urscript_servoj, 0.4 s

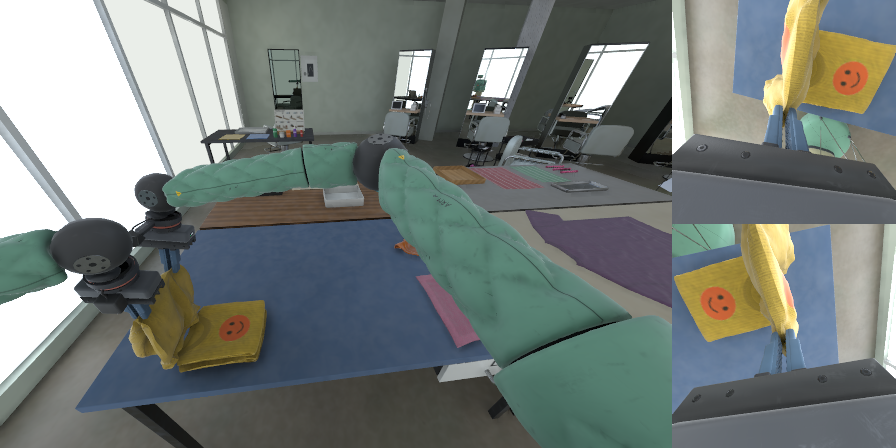R joints 99 -5 -98 85 -72 71 86, 635 375 1049, -13 18 -97, 0 98 18, 8. L joints 89 79 -87 143 79 -97 63, 498 376 1050, 14 18 -97, 0 -98 -19, 6. Torso joints 698. Base. Head -7 33. Camera 151 -3 1477, 83 -10 -55, -12 -99 1
servoj([1.7262, -0.0799, -1.7181, 1.4848, -1.2653, 1.2450, 1.4980]) # right
rq_move(237) # right
servoj([1.5539, 1.3753, -1.5223, 2.5030, 1.3791, -1.7002, 1.0943]) # left
rq_move(240) # left
set_torso([0.698])
set_base([0.000, 0.000, 0.0000])
set_head([-0.1215, 0.5753])

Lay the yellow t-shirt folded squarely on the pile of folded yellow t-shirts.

servoj([1.7059, -0.0230, -1.7213, 1.5485, -1.2885, 1.1977, 1.5002]) # right
rq_move(239) # right
servoj([1.5324, 1.3074, -1.5367, 2.5176, 1.3383, -1.7366, 1.1715]) # left
rq_move(238) # left
